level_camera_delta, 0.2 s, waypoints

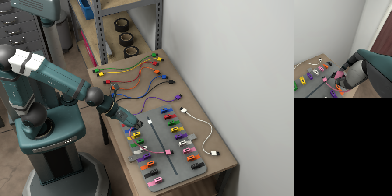R -41 1148 833, 39 86 33, 68 -2 -73, 12, tips 12 26 124, 16 60 126, 6 45 62. Base. Camera 1434, 0 76 65, 100 0 0

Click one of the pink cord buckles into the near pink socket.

R484527493489488510488t506534487i506467483m500500500 B500500500
